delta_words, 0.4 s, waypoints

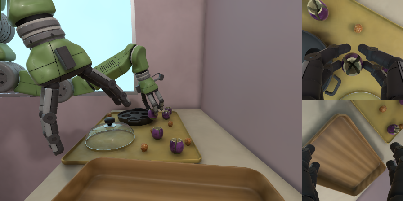R -117 95 296, 31 93 20, 68 -37 63, 126, tips 18 -74 147, 18 74 147, -18 74 147, -18 -74 147. L 18 178 692, 32 93 15, 43 -1 -90, 11, tips 18 16 144, 18 -11 143, -18 -27 147, -18 26 147. Base. Camera 272, 0 20 98, 100 2 0

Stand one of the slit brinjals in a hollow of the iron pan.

R right 0 L left 82 up 7 away 57 ccw 8 tipleft 1 close 1t500500500i500500500m500515496r500485496 B500500500
